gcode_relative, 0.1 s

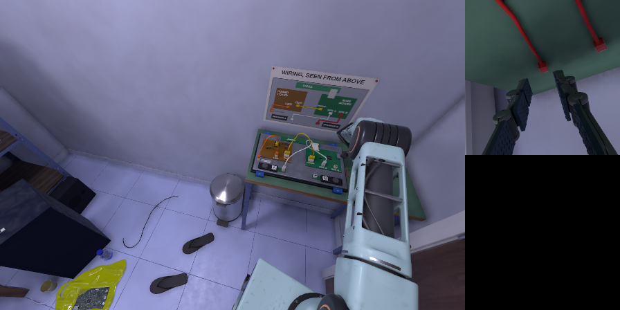R 671 -164 45, 1 -76 -65, 100 1 1, 34. Base. Camera -14 174 739, 54 32 -78, 51 -86 0

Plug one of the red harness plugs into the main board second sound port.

G91 G1 X0.5 Y-0.9 Z-1.8 A0.0 B0.0 C0.0 S21.2
